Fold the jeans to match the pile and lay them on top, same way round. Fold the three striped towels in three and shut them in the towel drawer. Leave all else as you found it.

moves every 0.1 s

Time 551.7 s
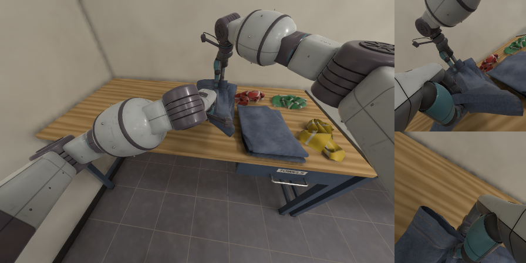C543 R527580427491593463524538589010t524531655i529562655m505561654e586527325 L510580358510593536477537410007t519446650i530420654m506418654e393587313 E505545

B497460508
B497459508
B497459508
B497459508
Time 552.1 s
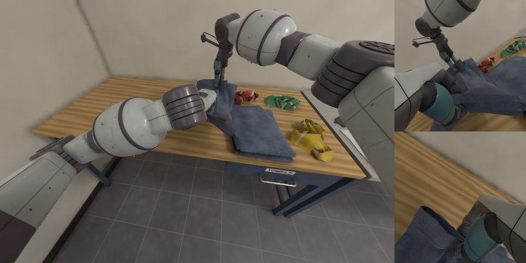C543 R527580427491593463524538589010t524531655i529562655m505561654e586527325 L510580358509593536477537410007t519446650i530420654m506418654e393587313 E505545

B496459508
B496459508
B497459508
B497459508
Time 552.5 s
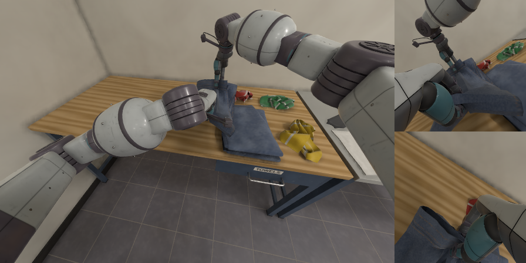C543 R527580427491593463524538589010t524531655i529562655m505561654e587527325 L510580358509593536477537410007t519446650i530420654m506418654e395587312 E505545

B497460507
B497461507
B497462507
B497462507
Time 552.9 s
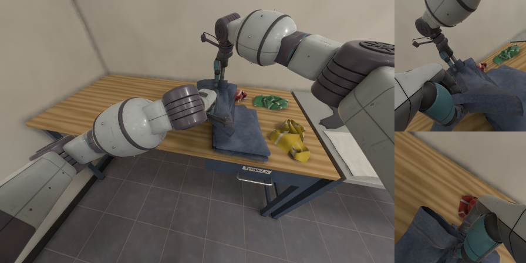C543 R527580427491593463524538589010t525531655i529562655m505561654e586527325 L510580358509593536477537410007t519446650i530420654m506418654e393587313 E505545

B497463507
B497465507
B497467507
B498468506
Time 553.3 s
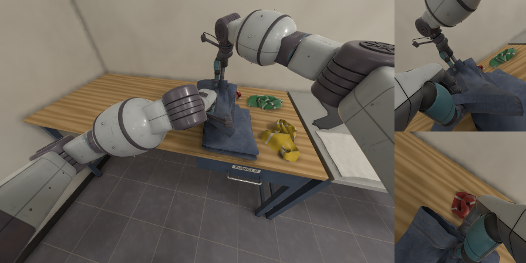C543 R527580427491593463524538589010t525531655i529562655m505560654e585527325 L510580358509593536477537410007t519446650i530420654m506418654e393587313 E505545

B498470506
B498472505
B498473505
B498475505
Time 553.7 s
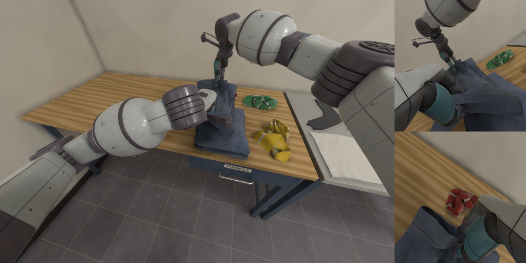C543 R527580427491593463524538589010t525531655i529562655m505560654e587527325 L510580358509593536477537410007t519446650i530420654m506418654e394587312 E505545

B498478505
B498480504
B498482503
B499484503
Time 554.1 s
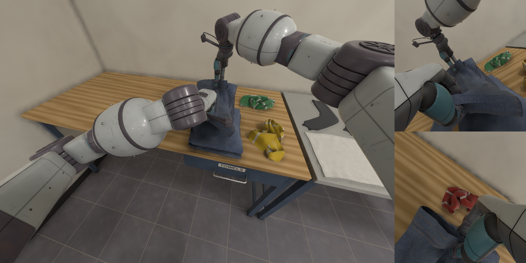C543 R527580427491593463524538589010t525531655i529562655m505560654e586527325 L510580358509593536477537410007t519446650i530420654m506418654e393587313 E505545

B499487502
B499490502
B499492501
B500494501
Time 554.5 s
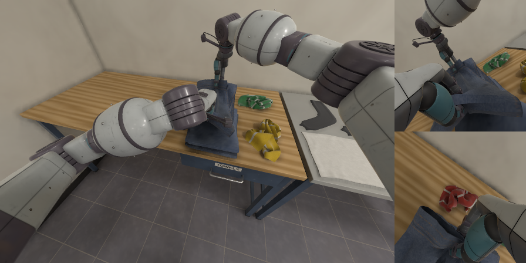C543 R527580427491593463524538589010t525531655i529562655m505560654e586527325 L510580358509593536477537410007t519446650i530420654m506418654e393587312 E505545

hold
hold
hold
hold
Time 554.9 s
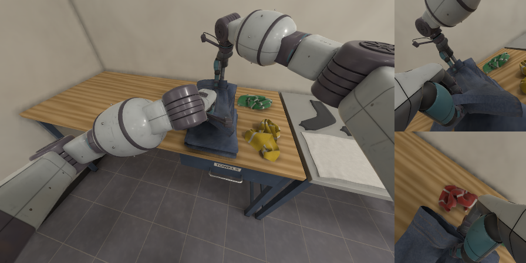C543 R527580427491593463524538589010t525531655i529562655m505560654e586527325 L510580358509593536477537410007t519446650i530420654m506418654e393587312 E505545

hold
hold
hold
hold
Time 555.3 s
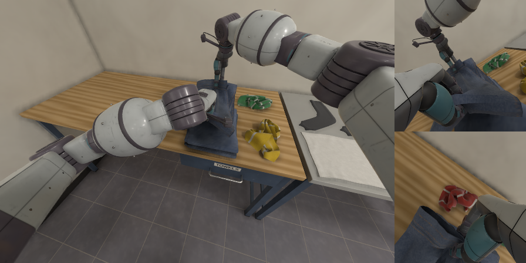C543 R527580427491593463524538589010t525531655i529562655m505560654e586527325 L510580358509593536477537410007t519446650i530420654m506418654e393587313 E505545

hold
R500499499 L500499499
hold
hold
R499498501 Lt506480491
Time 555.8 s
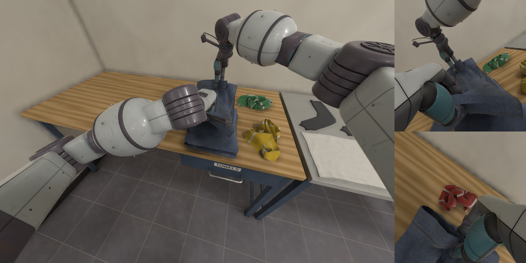C543 R527580427491593463524538589010t525531655i529562655m505560654e586527325 L510580359509593536477537410007t519446650i530421654m506418654e393587313 E505545

hold
hold
hold
hold
R500501500 L501502498
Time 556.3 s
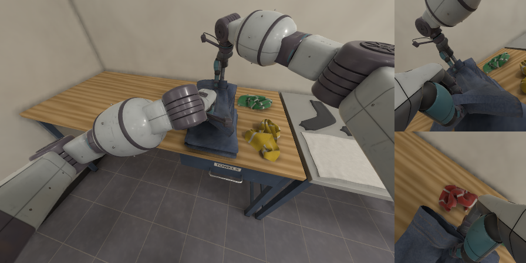C543 R527580427491593463524538589010t525531655i529562655m505560654e586527325 L510580359509593536477537410007t519446650i530421654m506418654e393587313 E505545

R501505499 L502506499
R502510498 L504510499
R503512498 L505512499
R503514498 L505513498i499516495
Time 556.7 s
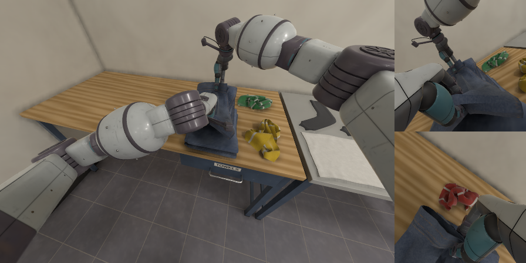C543 R528583426491593463524538590009t525531655i529562655m505561654e588529324 L511584359509593536477537410007t519446650i530421654m506418654e394590311 E505545

R503514498500499501500 L504514498
R502514498i500479490 L503515498
R501513499 L503514499e500505497
R500514499501500500500 L502514499500499500500e499504497
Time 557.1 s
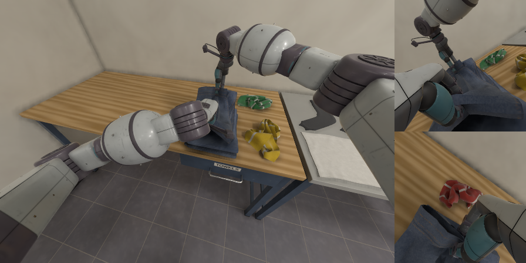C543 R529590426491593463523538590009t525532655i528563655m505561654e590533324 L513590359509593536477537410007t518446650i530421654m506418654e394593310 E505545

R500514499 L501514499
R501514500501500500500 L501515499499500500500
R500514500 L500515499
R500515500501500500500i500477490e503505498 L500514499499500500500
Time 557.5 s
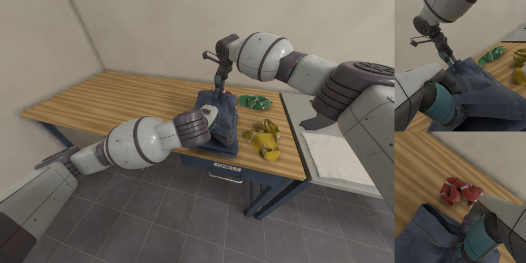C543 R529597426491593465523537590009t525533655i528564655m505561654e591536323 L513597359509593535477536410006t518446650i530421654m506418654e393596307 E505545

R500515500e502504499 L500514499
R501515500501500500500 L500515499499500501500
R500515500502500500500 L500515499
R500512501 L501512499499500500500
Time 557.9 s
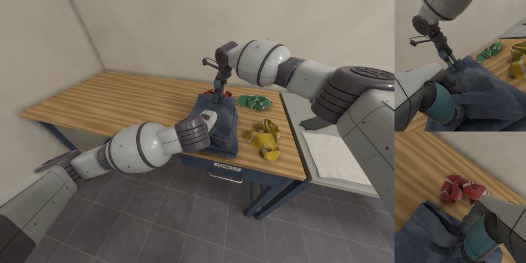C543 R529603426491594467523535591009t525533655i530563655m505561655e592538323 L513603358508594534477535409006t518446650i530421654m506418654e393598305 E505545

R500509501 L501510499
hold
hold
hold
